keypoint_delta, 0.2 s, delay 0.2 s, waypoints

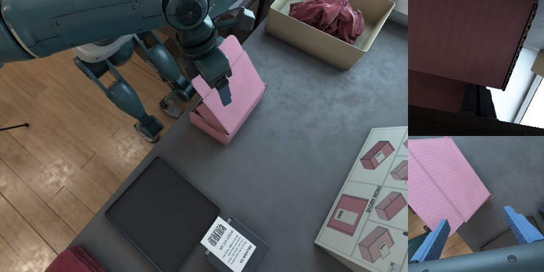R 14 399 274, 23 97 0, 50 -12 -86, 85. L 105 552 443, 83 7 -55, 55 4 83, 2. Base. Camera 652, -2 93 36, 100 3 0

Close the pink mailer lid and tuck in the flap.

R546506533443499487488512521 L501500500497503497502504505 B500500500
